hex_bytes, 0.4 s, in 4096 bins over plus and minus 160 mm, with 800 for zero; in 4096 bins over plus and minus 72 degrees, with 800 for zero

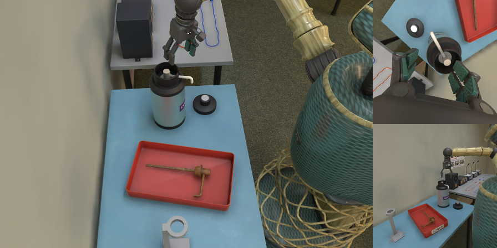R -25 854 942, -13 99 1, -79 -10 -60, 81. Camera 1198, 0 81 59, 100 0 0

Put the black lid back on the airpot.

91544290276B7416B53C6
